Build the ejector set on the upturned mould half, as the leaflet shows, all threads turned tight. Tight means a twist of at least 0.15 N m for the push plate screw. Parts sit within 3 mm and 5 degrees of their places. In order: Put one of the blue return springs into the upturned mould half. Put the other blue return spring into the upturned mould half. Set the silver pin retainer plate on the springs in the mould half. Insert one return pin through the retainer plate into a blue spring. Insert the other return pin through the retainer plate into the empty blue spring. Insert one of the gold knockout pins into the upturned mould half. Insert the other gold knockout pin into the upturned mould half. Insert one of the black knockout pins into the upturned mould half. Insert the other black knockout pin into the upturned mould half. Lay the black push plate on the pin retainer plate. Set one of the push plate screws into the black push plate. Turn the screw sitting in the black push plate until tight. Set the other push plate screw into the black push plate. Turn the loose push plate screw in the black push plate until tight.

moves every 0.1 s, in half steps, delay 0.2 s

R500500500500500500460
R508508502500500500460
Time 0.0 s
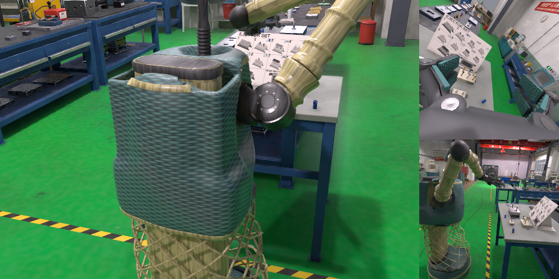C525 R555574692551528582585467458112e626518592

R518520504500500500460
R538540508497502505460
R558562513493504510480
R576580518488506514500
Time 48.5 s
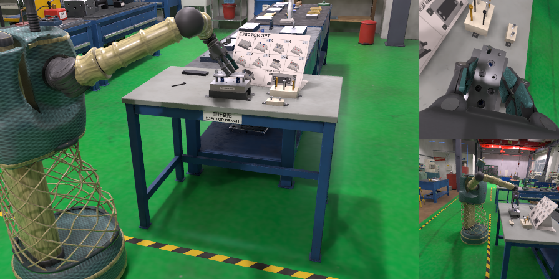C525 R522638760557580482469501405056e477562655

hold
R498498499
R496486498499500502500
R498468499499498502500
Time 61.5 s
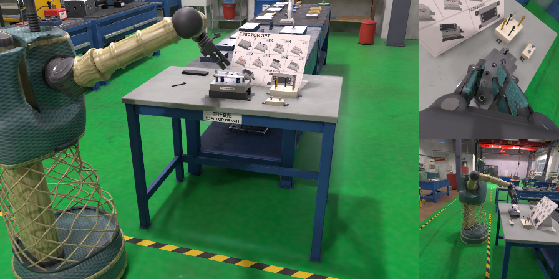C525 R513630764564577510515500401026e476560641

R595480498
R603490495
R605494496
R605498496
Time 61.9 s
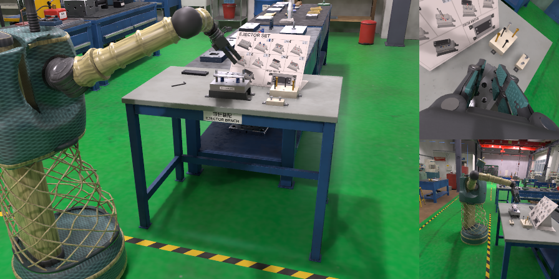C525 R530624763563577509515500401026e476560640

R606500494
R606506494
R605506496
R604510498499500497500
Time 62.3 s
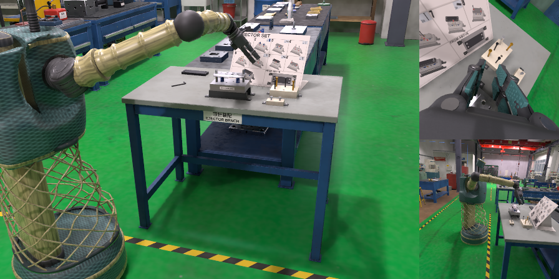C525 R553624762563577509514500401026e478564644

R604512498
R602516497
R602520497
R600526496
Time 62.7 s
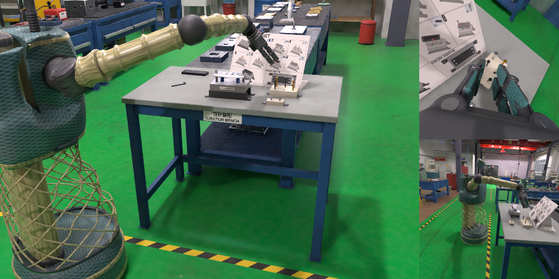C525 R576626761563577509514499401026e480569652

R595536498
R589548497
R567556500
R538556501
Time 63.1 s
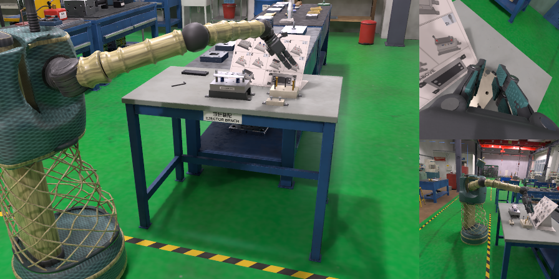C525 R598633760563577509514500401026e482579664

R513548500
R500538500
R499526502
hold
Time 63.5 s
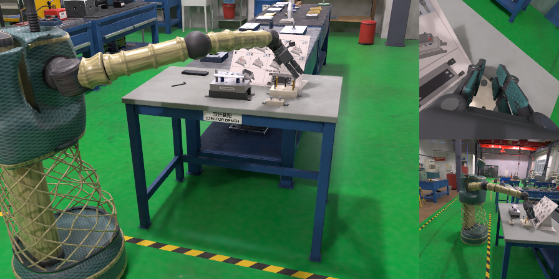C525 R606645760563577509514500401026e483589672

R496502503
hold
R497498501
hold
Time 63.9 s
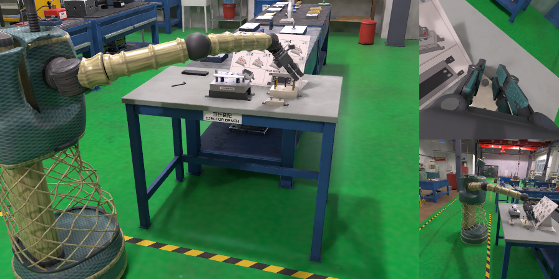C525 R606647760563577509514500401026e483590672

R500500500500500500474
hold
R497498501
hold
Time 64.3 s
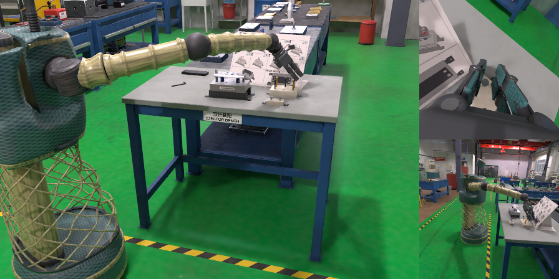C525 R606647760563577509514500401015e483590672

hold
hold
R497484501
R497470501
R497460501
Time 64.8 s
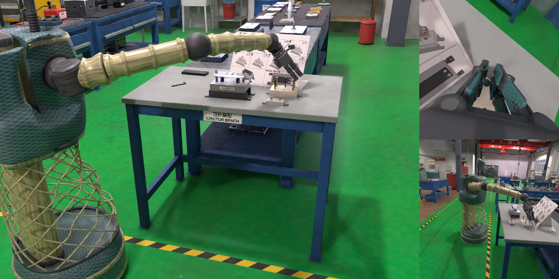C525 R606647760564577509514500401015e483590672

R497458501
R493448501
R484436501
R463424497
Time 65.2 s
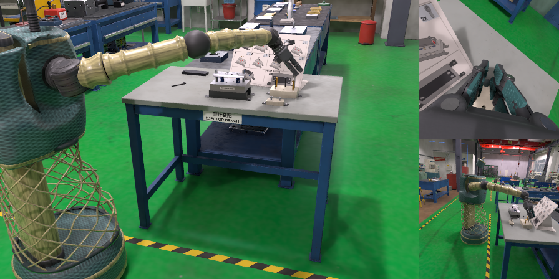C525 R605640760563577509514500401015e482587672

R445418497
R428422496
R419432498e491452437
R412442497
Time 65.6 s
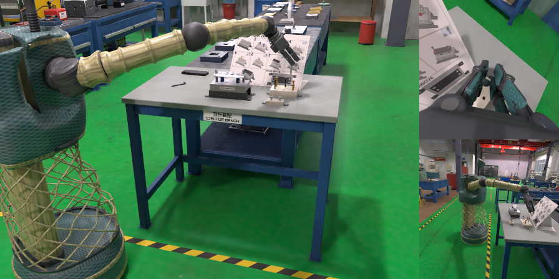C525 R596623760564576509514500401015e480574662

R410448498
R405454498
R399460497
R396470498
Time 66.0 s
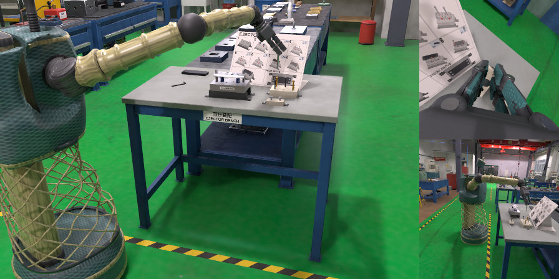C525 R580612759564576509515500401015e479567652

R397478496
R394488497
R394498497
R399512497
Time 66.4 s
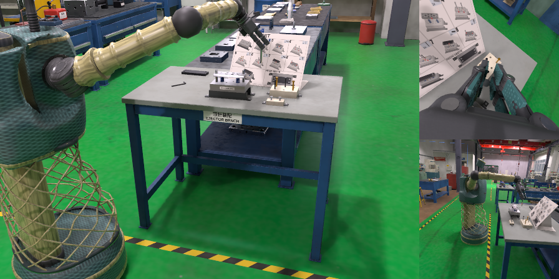C525 R558605758564576509515500401015e476560642

R408526497
R436540499
R467550499
R487550500
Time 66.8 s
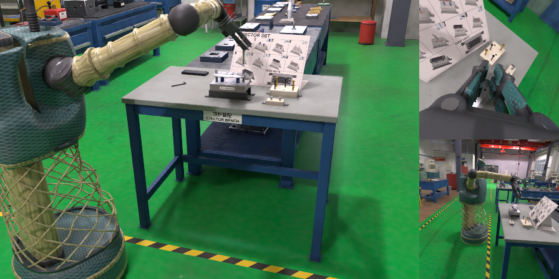C525 R537607757564576509515500401015e474556635

R496540500
R497520501
hold
hold
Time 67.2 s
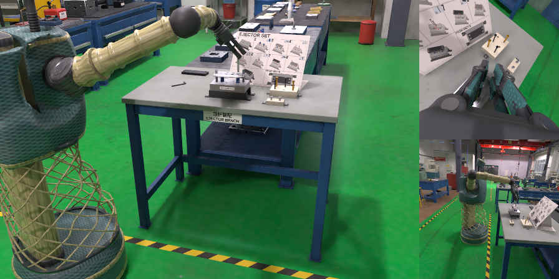C525 R533617757564576509514499401015e475559634

hold
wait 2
R497500501502500501500
R497504501
R500508500
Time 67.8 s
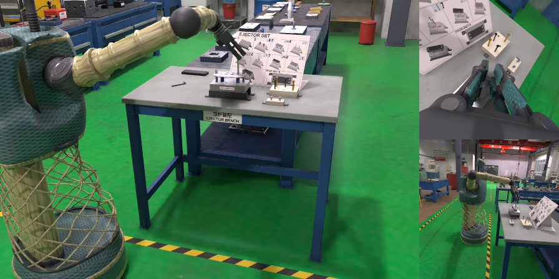C525 R533618757564577509514500401015e475559634

R500510500
R497510501
R497510501
R499510502
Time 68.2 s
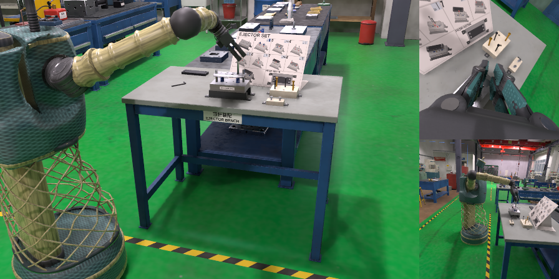C525 R533619757563577510514501401015e475560634

R500498500
hold
hold
R497498501
